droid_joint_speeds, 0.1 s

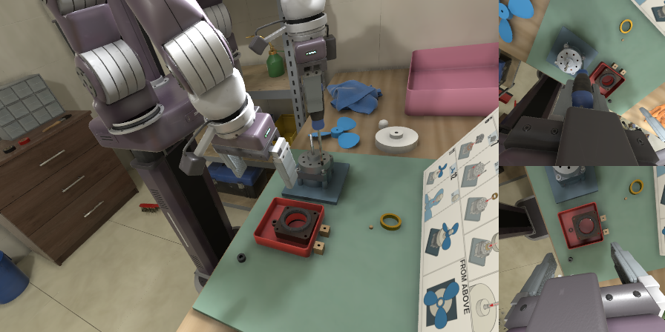R joints 18 9 36 105 26 35 -124, 380 -232 214, 3 26 -97, 99 -10 1, 94. L joints -34 24 23 82 0 51 57, 423 -54 260, -1 0 -100, 39 -92 -1, 29. Torso joints 799. Base. Camera 584 -545 497, -49 66 -57, 87 43 -24

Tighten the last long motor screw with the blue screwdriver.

[0.00, 0.00, 0.00, 0.00, 0.00, 0.00, 0.00, 0.00, 0.04, 0.04, -0.01, -0.04, 0.12, 0.00, 2.09, 1.00, 0.000, 0.000, 0.000, 0.00]
